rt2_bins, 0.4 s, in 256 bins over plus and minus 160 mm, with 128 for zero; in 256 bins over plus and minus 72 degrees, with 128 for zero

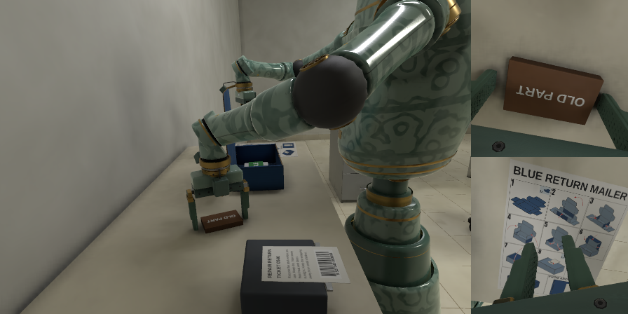R 485 -265 138, 0 0 -100, 49 -87 0, 28. L 451 309 14, 0 0 -100, -87 -49 -1, 110. Base. Camera 270 866 349, 22 -93 -30, -97 -21 -7

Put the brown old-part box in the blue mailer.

0 128 128 128 128 128 128 190 128 128 129 128 128 128 56 128 128 128
